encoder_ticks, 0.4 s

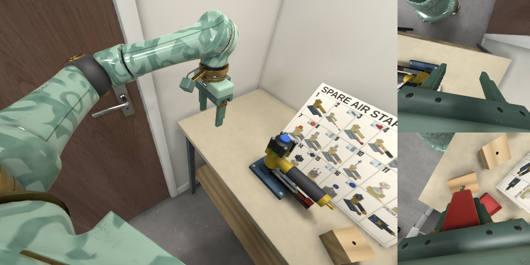R joints 106 91 -100 133 -126 110 -105, 314 -383 204, -1 0 -100, 93 37 -1, 42. L joints 86 40 -70 101 134 -132 79, 481 193 244, 0 0 -100, 50 87 0, 73. Torso joints 354. Base. Camera 130 38 571, 60 33 -73, 49 -87 0
3256,3085,907,3564,620,3298,850,42,3032,2499,1251,3202,3568,543,2942,73,354,0,0,2048

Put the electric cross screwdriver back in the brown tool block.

3185,3079,860,3559,596,3176,913,32,3032,2500,1251,3203,3568,544,2942,73,354,0,0,2048
